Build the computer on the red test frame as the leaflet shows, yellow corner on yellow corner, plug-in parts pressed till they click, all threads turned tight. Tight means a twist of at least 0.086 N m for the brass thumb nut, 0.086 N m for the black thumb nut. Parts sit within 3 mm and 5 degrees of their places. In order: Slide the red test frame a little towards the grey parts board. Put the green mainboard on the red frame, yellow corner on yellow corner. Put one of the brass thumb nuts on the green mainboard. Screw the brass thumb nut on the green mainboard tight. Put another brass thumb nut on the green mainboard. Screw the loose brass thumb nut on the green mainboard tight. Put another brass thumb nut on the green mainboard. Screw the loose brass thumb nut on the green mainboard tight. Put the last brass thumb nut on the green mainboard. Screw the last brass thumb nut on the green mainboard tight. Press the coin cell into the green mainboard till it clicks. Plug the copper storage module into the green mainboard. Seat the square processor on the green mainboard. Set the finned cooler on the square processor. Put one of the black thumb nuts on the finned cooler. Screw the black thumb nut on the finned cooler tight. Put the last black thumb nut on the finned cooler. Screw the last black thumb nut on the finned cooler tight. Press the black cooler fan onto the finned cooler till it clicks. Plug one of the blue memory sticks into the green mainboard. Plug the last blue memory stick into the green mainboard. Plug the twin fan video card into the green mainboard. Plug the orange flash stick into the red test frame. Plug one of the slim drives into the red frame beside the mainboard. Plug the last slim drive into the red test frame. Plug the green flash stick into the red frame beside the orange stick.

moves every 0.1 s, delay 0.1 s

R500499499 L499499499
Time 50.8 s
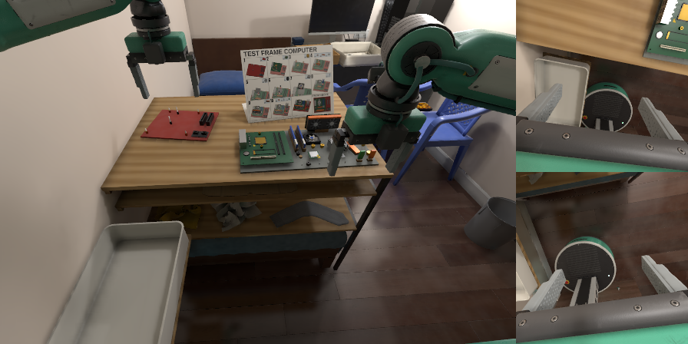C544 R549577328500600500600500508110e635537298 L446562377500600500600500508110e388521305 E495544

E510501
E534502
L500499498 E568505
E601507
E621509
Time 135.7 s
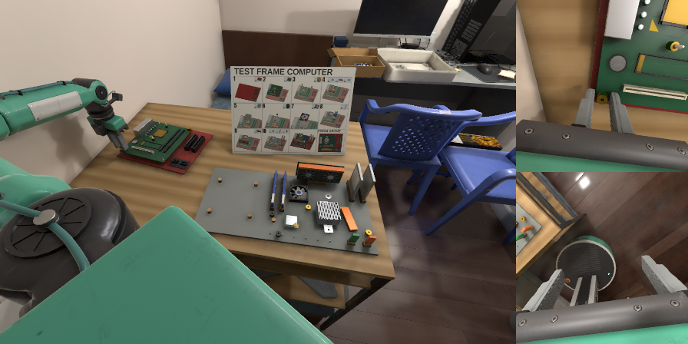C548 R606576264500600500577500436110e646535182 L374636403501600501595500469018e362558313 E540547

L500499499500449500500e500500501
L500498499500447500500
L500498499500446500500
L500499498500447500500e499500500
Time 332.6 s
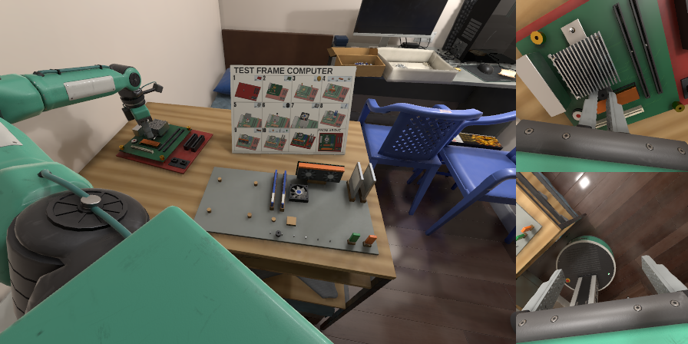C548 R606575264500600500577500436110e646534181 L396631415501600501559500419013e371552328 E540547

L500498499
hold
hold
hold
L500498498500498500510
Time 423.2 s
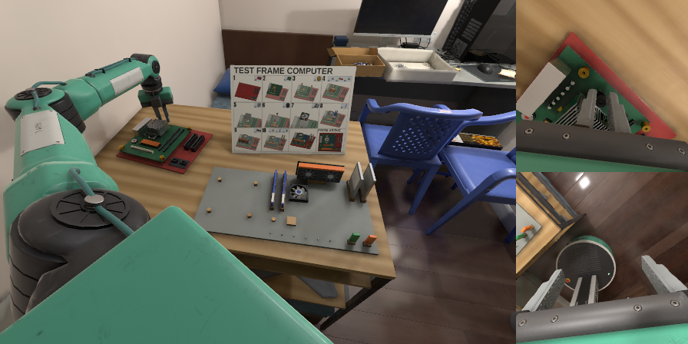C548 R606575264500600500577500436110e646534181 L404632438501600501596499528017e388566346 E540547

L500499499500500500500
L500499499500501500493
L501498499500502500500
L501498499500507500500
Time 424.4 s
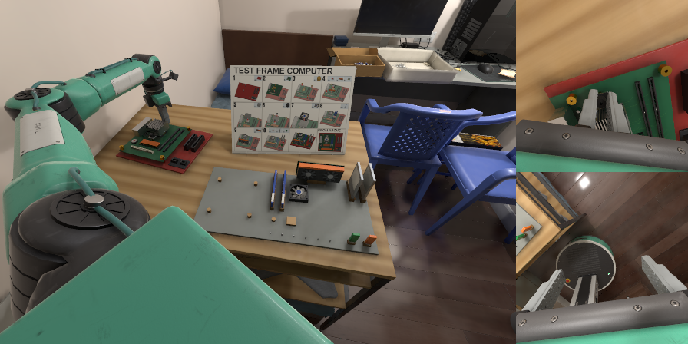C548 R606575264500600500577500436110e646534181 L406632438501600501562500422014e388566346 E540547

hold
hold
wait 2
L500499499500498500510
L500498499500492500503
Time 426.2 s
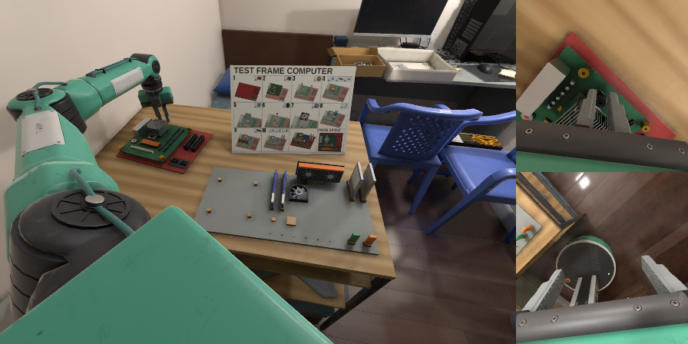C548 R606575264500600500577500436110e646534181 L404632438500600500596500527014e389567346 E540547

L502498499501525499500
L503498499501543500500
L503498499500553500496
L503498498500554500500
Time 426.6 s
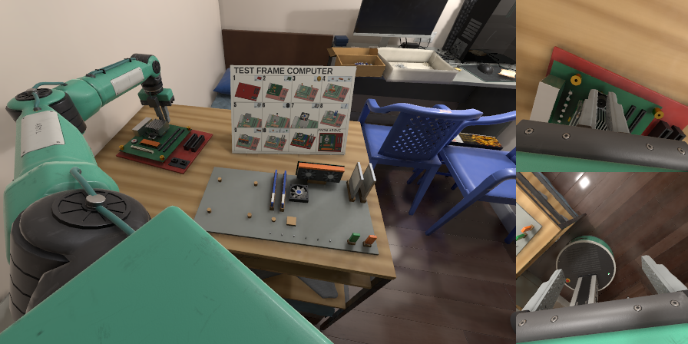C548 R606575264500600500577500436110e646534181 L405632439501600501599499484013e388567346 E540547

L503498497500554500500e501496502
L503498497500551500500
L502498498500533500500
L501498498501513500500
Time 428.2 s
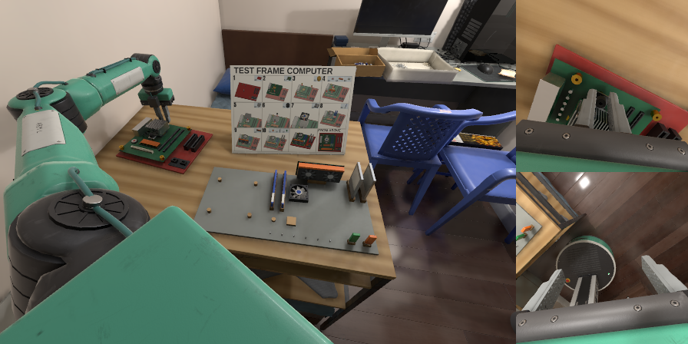C548 R606575264500600500577500436110e646534181 L404632439501600500600499508017e389566347 E540547

hold
hold
hold
L501498499500502500493
L501498499501507500500
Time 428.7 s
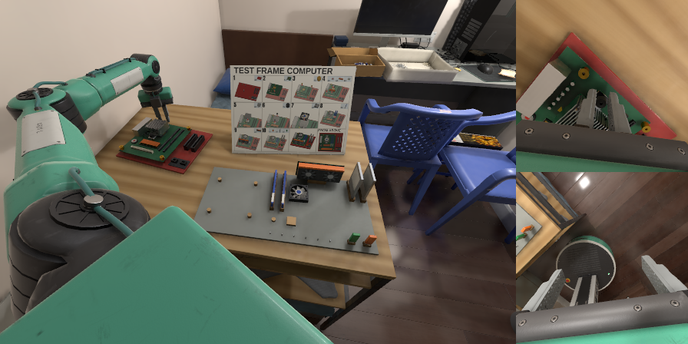C548 R606575264500600500577500436110e646534181 L404632439501600500596499527017e389566347 E540547

L502498499501525500500
L503498499500543500500
L503498498500552500496
L503498498500554500505
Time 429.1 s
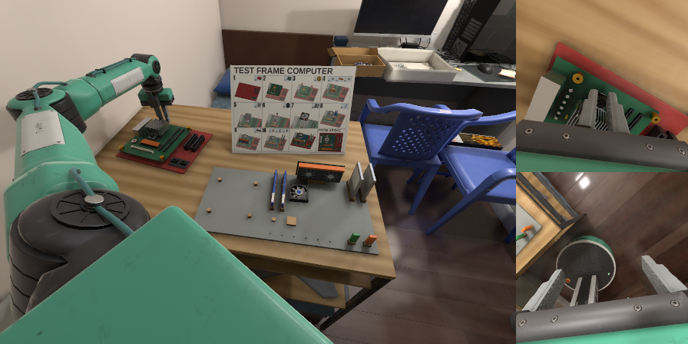C548 R606575264500600500577500436110e646534181 L404632439501600500600499494014e389566346 E540547

L503498497500555500500
L502498497500551500500
L500498499500498500500
hold
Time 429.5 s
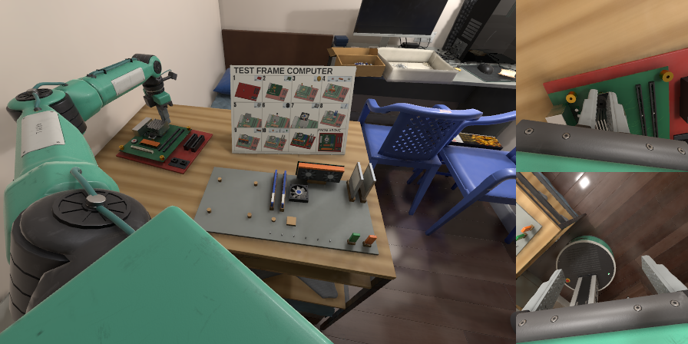C548 R606575264500600500577500436110e646534181 L406632438501600500568499426014e388567346 E540547

hold
hold
hold
L500499498500500500510
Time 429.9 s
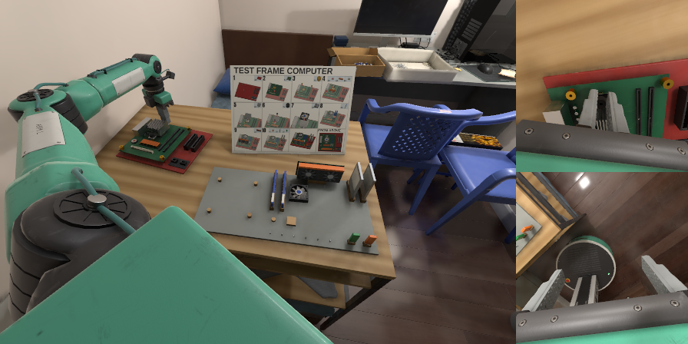C548 R606575264500600500577500436110e646534181 L405632438501600500581499441014e389567346 E540547

L500499498500500500504
hold
L500498499
L500498499501499500500
L500498499501487500500
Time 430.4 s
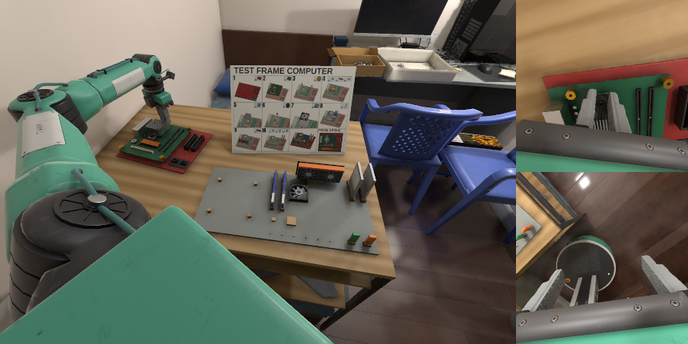C548 R606575264500600500577500436110e646534181 L405632438501600500581499441018e389567346 E540547

L498498499500470500500
L498499499500460500500
L498499499500459500500
L498499499500459500500
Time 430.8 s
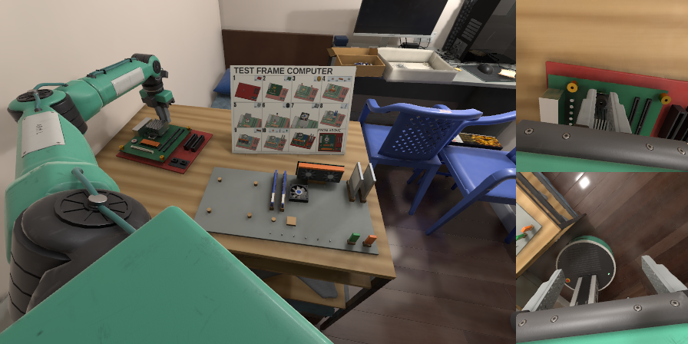C548 R606575264500600500577500436110e646534181 L405632439501600500596499473018e389567346 E540547

L498498499500460500500
L498498499500472500500
L499498498500487500500
hold
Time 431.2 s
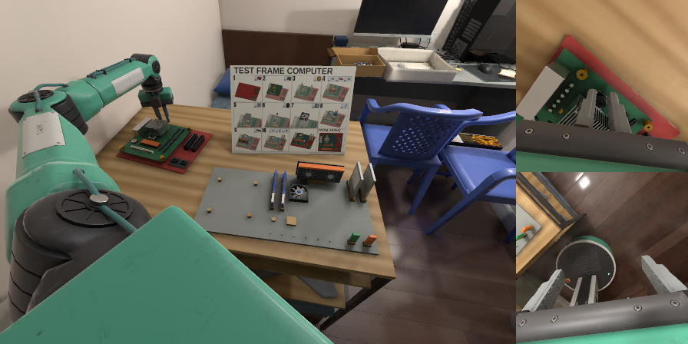C548 R606575264500600500577500436110e646534181 L404632439501600500597499525018e389568346 E540547

hold
L500498499500502500482
L501498499500503500500
L501499499501507500500
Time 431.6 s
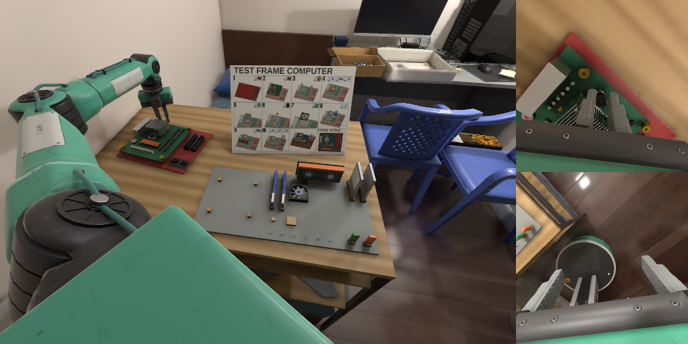C548 R606575264500600500577500436110e646534181 L404632438501600500596499527016e389567346 E540547

L501499499501511500500
L501499499500514500500
L501499499500514500500
L501499499500514500500
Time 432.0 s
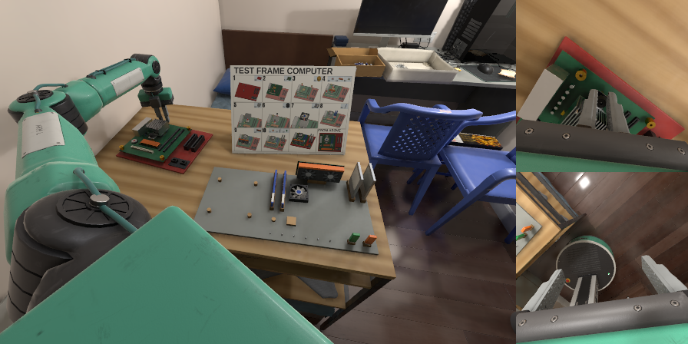C548 R606575264500600500577500436110e646534181 L404632439501600500599499514014e389568347 E540547

L501499499500514500500
L501499499500514500500
L501499499500513500500
L501499498500508500500
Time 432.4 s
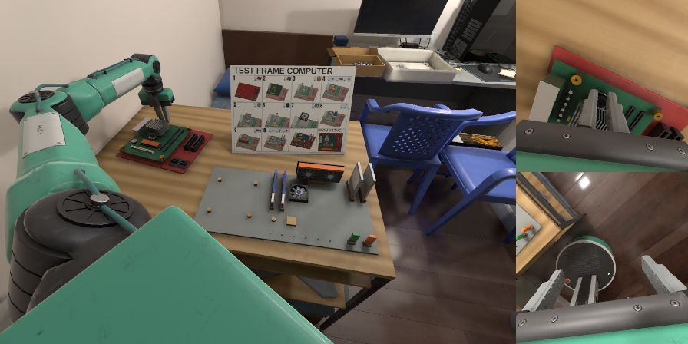C548 R606575264500600500577500436110e646534181 L404632439501600500600499494013e389568347 E540547

hold
hold
L501499498500507500500
L501499498500513500500
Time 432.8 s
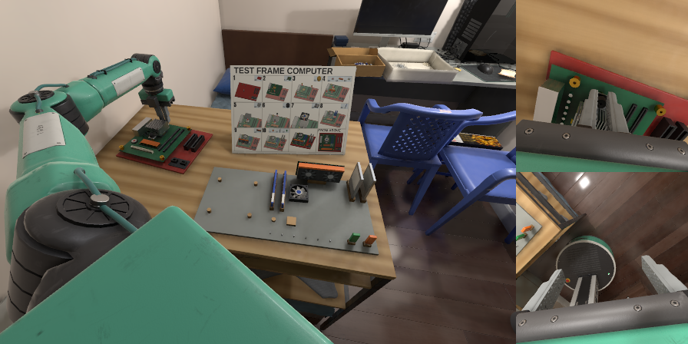C548 R606575264500600500577500436110e646534181 L404632439501600500599499487013e389568346 E540547

L501499498500515500500
L501499498500514500500e501498500
L501499498500514500500
L501498498500513500500
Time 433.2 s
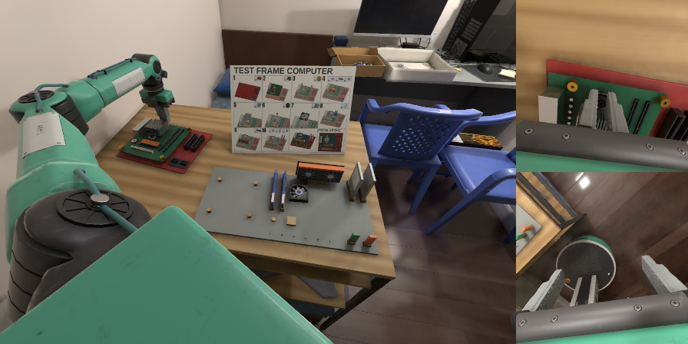C548 R606575264500600500577500436110e646534181 L405632439501600500594499466013e389567347 E540547

L501498498500508500500
L500498498500503500500
hold
hold
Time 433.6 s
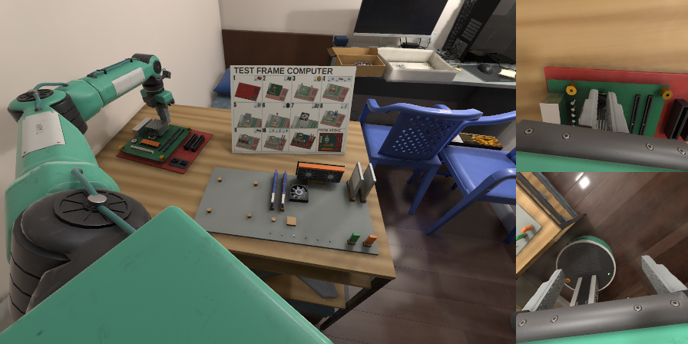C548 R606575264500600500577500436110e646534181 L405632438501600500590499457013e389567346 E540547

hold
hold
L501498498500506500500
L501498498500513500500
L501498498500515500500
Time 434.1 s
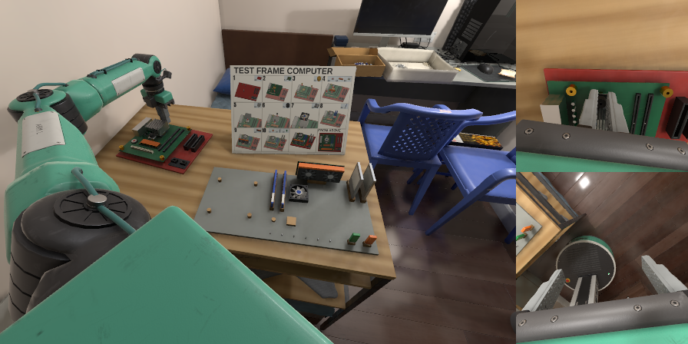C548 R606575264500600500577500436110e646534181 L405632438501600500587500452013e389567346 E540547

L501498498500515500500
L501498498500514500500
L501498498500513500500
L500498498500509500500
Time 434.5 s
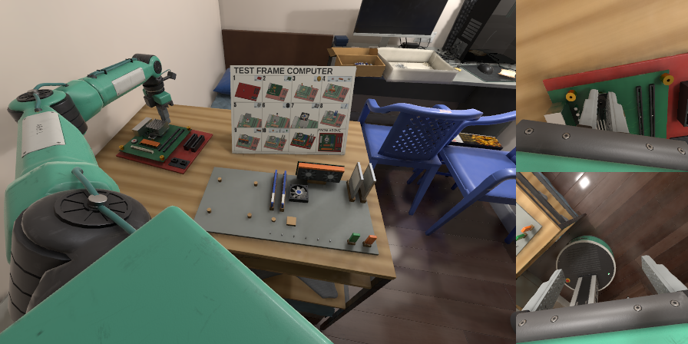C548 R606575264500600500577500436110e646534181 L405632438501600500576500435013e389567346 E540547

hold
hold
hold
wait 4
L499498498501500500510
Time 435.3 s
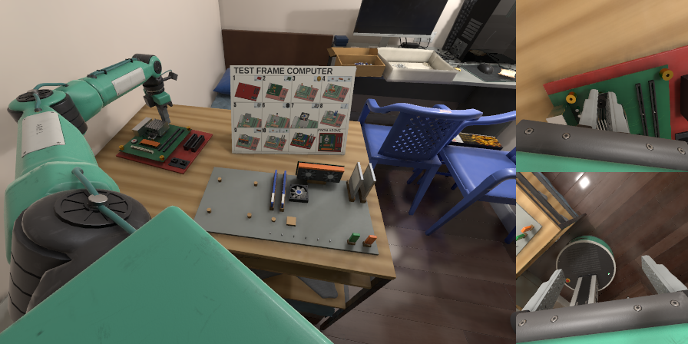C548 R606575264500600500577500436110e646534181 L405632438501600500572500431013e389567346 E540547

L499498498500500500504
hold
hold
L500499499501488500500
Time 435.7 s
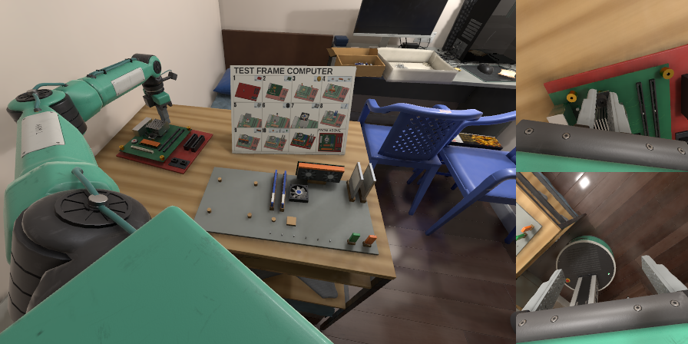C548 R606575264500600500577500436110e646534181 L405632438501600500572499431017e388567346 E540547

L499498500501466500500
L498498500500451500500
L498499500500447500500
L498499499500459500500
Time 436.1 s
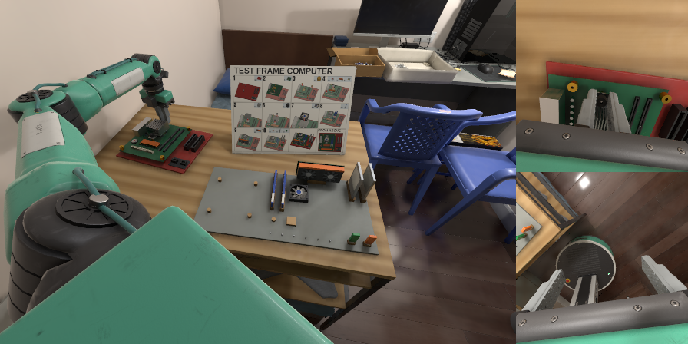C548 R606575264500600500577500436110e646534181 L405632438501600500597499474017e389567346 E540547

L499498499500479499500
hold
hold
hold
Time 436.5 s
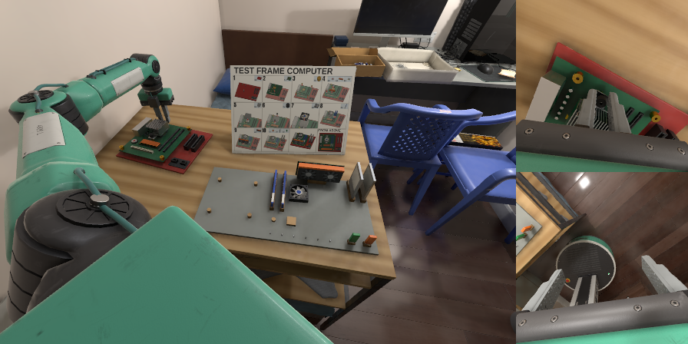C548 R606575264500600500577500436110e646534181 L404632439501600500600499502017e389568346 E540547

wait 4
L501499499500501500483
L501499499500502500500
L501498499501507500500
L501498498501511500500
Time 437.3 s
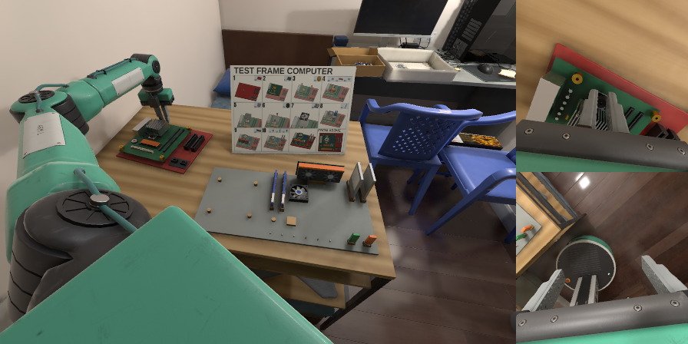C548 R606575264500600500577500436110e646534181 L404632439501600500600499501013e389568347 E540547

L501499498500513500500
L501499498500513500500
L501499498500509500500
hold
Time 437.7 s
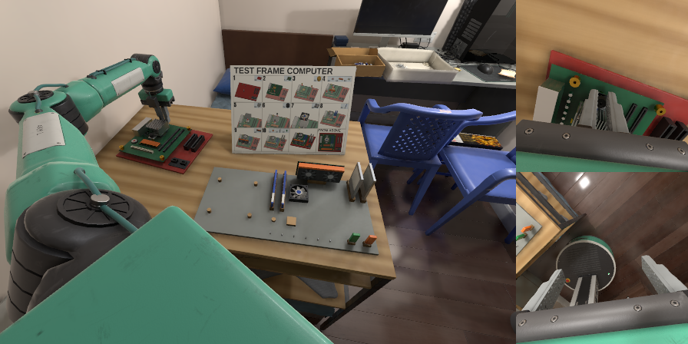C548 R606575264500600500577500436110e646534181 L404632439501600500599499485013e389568346 E540547

hold
L501498498500501500510
L500498498500501500504
hold
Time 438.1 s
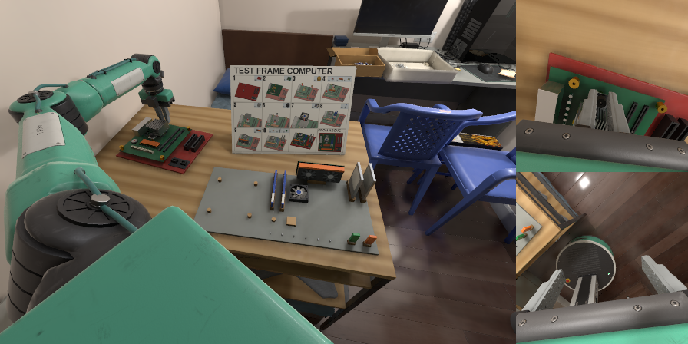C548 R606575264500600500577500436110e646534181 L405632438501600500598499481023e389568346 E540547

L500498499
hold
hold
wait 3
L500488499
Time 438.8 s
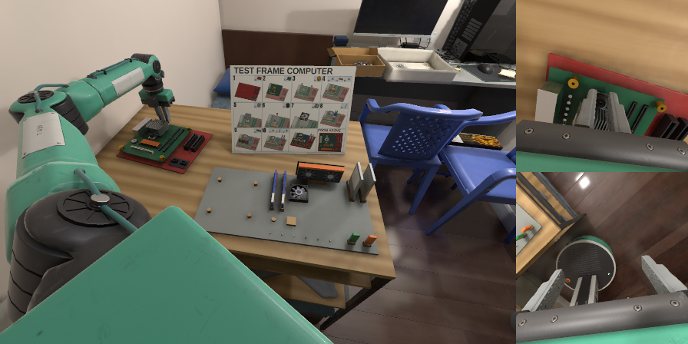C548 R606575264500600500577500436110e646534181 L405632439501600500598499481017e389568346 E540547

L501478498
L506474494500502500500
L514477488500505500500
L529482479500510500500
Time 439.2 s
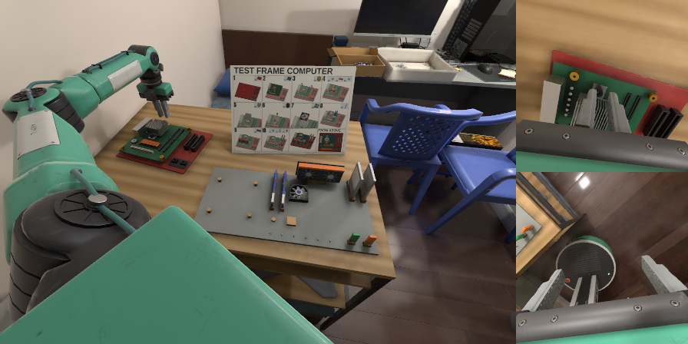C548 R606575264500600500577500436110e646534181 L406624437501600500598499479017e388566346 E540547

L542486471500514500500
L551491465500517500500
L555493462500518500500
L556495461499518500500
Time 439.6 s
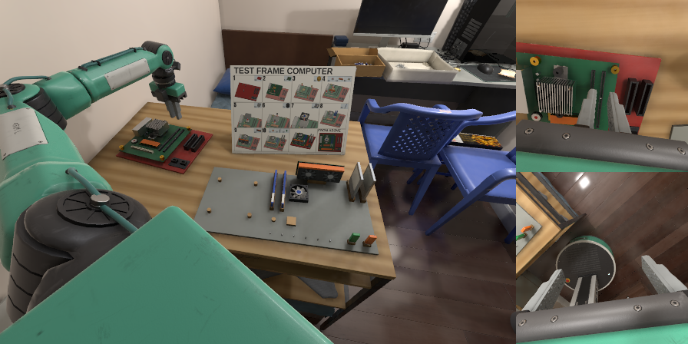C548 R606575264500600500577500436110e646534181 L424619426500600501591500459017e383562342 E540547

L557497461499519499500
L556499462499519499500
L557499461500519499500e509506509
L558500461500519500500e513509512
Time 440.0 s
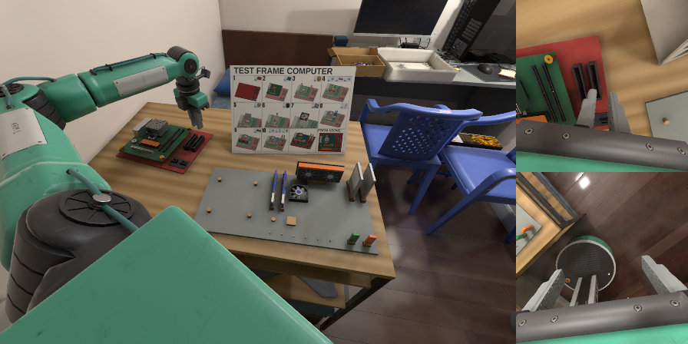C548 R606575264500600500577500436110e646534181 L447619410500600500577500436017e382562341 E540547

L557500461500519500500e516511514
L557502461499519500500e521515517
L556502461499519500500e526517519
L556502462499518500500e531518521
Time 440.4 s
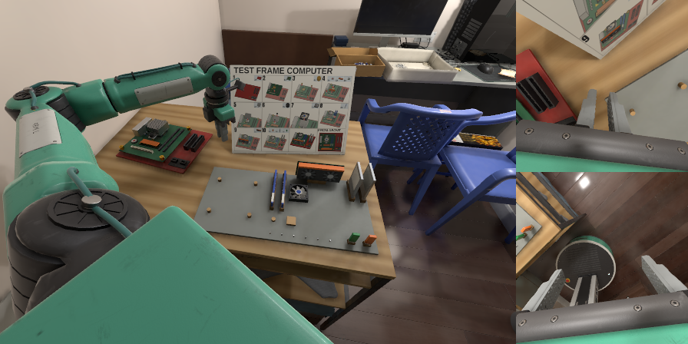C548 R606575264500600500577500436110e646534182 L471619394500600500557500418017e388566347 E540547

L556502462500518499500
L556503462500519499500
L556504461500519500500
L555505462500518500500
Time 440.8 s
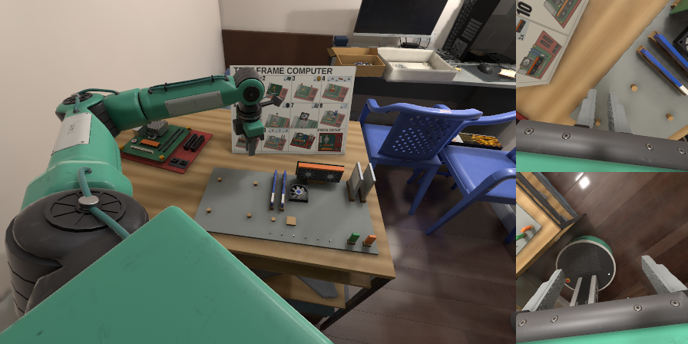C548 R606575264500600500577500436110e646534181 L497621377500600500529500404017e406576357 E540547

L555505461500518500500
L555506462500519500500e554517516
L553508463500518500500
L546508468500516500500
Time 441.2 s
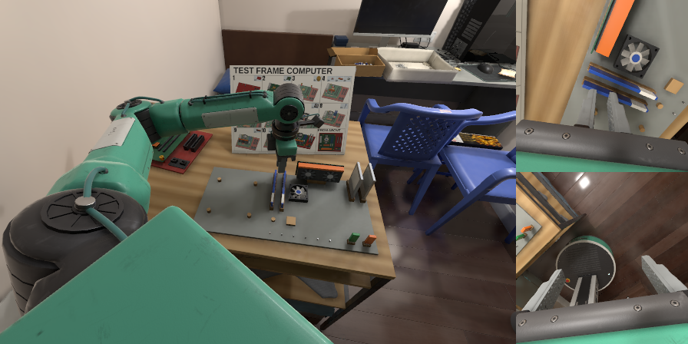C548 R606575264500600500577500436110e645534181 L520624361499600501503501400017e428583364 E540547

L537509474499513500500
L522510484500508499500
L510512492500503499500
L502508497
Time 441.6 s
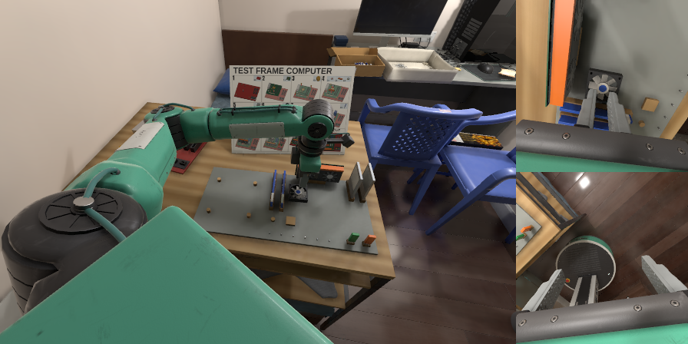C548 R606575264500600500577500436110e645534181 L531628354500600500490500400017e439588365 E540547

hold
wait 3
L499500500
L498500500
hold
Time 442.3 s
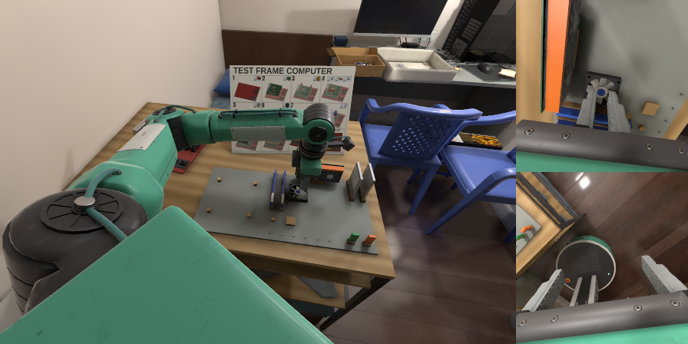C548 R606575264500600500577500436110e645534181 L531629354500600500491500400017e440588365 E540547

hold
hold
L496499499500501500540
L492499499500501500540
L493499499500501500540
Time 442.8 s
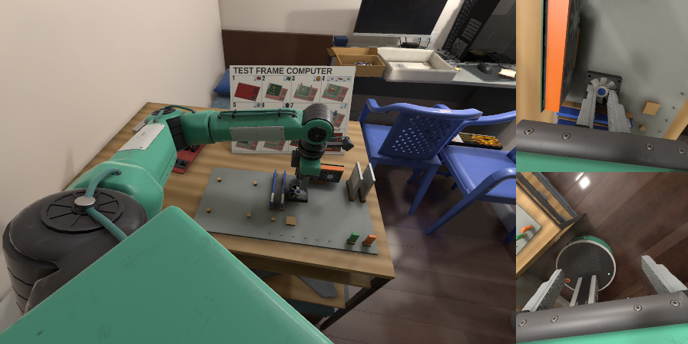C548 R606575264500600500577500436110e645534181 L530630354500600500490500400017e439588365 E540547

L497500500500500499540
L499507500500500499537
L500515499
L499518499
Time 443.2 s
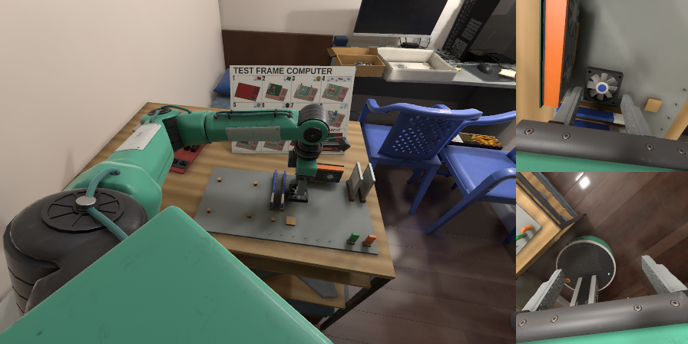C548 R606575264500600500577500436110e645534181 L529631354501600500490500401062e437588364 E540547

L499517499
L499514500
L500510500
L500506499
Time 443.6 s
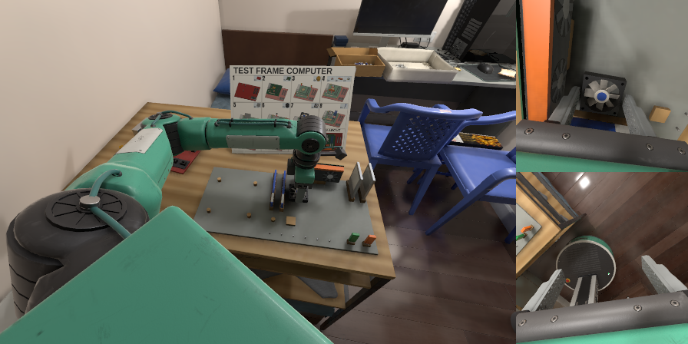C548 R606575264500600500577500436110e645534181 L529638354500600500490500401062e436591363 E540547

L500503499
L499501499
hold
hold
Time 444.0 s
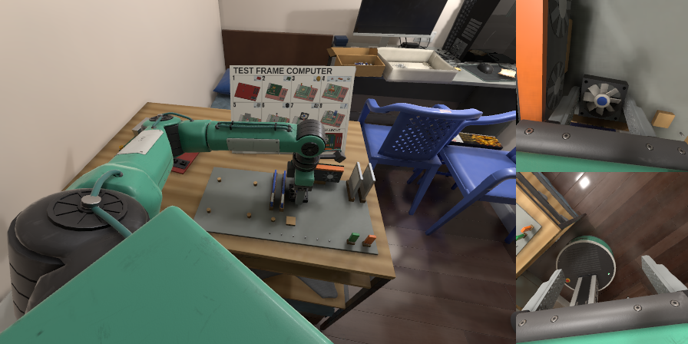C548 R606575264500600500577500436110e645534181 L529640354501600500490500401062e436592363 E540547

hold
L500499499500500500460
L499499500500500500460
L499499500500500500490
L499499499500500500490
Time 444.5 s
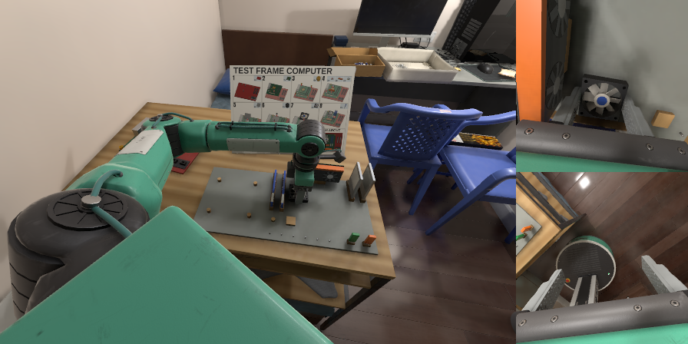C548 R606575264500600500577500436110e645534181 L529640354500600500490500401057e436592363 E540547

L500499499500500500490
hold
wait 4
L499489499
L499478499
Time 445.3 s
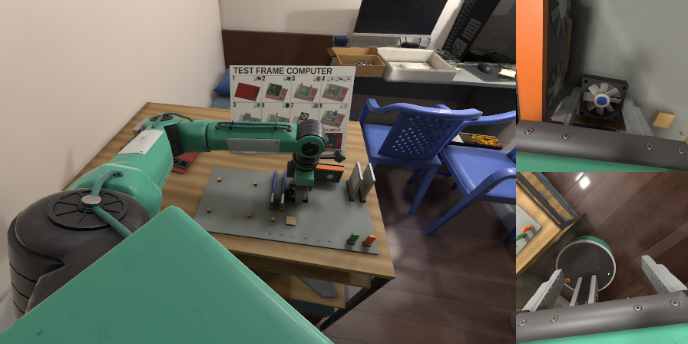C548 R606575264500600500577500436110e645534181 L529640354500600500490500401057e436592363 E540547

L495469500
L488466500
L472467501500501500500e477481501
L456472502500502500500e459477497
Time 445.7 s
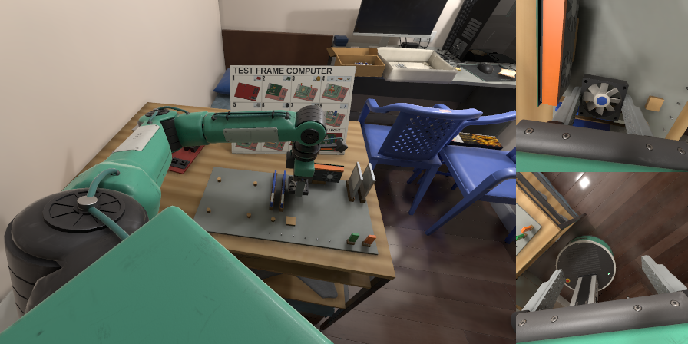C548 R606575264500600500577500436110e645534181 L527629354501600500490500401057e435588364 E540547

L444478504500503500500
L439483506500503501500
L437487509500503501500
L437490511
